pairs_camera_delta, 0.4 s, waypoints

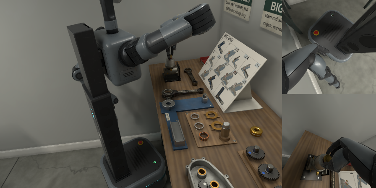R 181 -248 1224, 11 83 54, 28 -55 79, 27, tips 17 24 123, 25 68 125, 6 67 125, -14 43 56. L -267 257 1566, -56 83 6, -81 -53 -25, 96, tips 17 13 122, 29 -106 123, 6 -107 125, -18 -107 121. Base. Camera 1501, -12 -83 -54

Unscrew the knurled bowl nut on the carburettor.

R: position x=+1 y=-1 z=+1 rotation rx=+4.1 ry=+31.4 rz=+20.1 grip=+11 thumb thumb_x=+0 thumb_y=-6 thumb_z=+0 index index_x=+1 index_y=+6 index_z=+0 middle middle_x=+0 middle_y=+8 middle_z=+0 ring ring_x=+0 ring_y=-3 ring_z=+8 | L: position x=+0 y=+0 z=+0 | base forward=+0 left=+0 turn_left=+0.0
